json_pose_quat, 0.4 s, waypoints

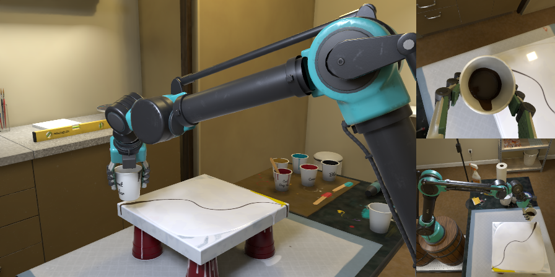R 1006 -22 248, 46 -28 -84, -55 -84 -2, 67. Camera 210 518 616, 66 -71 -25, -73 -68 0
{"arm": {"position": [1.006, -0.022, 0.248], "rotation": [0.072, 0.919, -0.276, 0.272], "gripper": 0.067}}

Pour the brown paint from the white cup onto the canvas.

{"arm": {"position": [0.944, -0.090, 0.254], "rotation": [0.004, 0.900, -0.375, 0.221], "gripper": 0.064}}
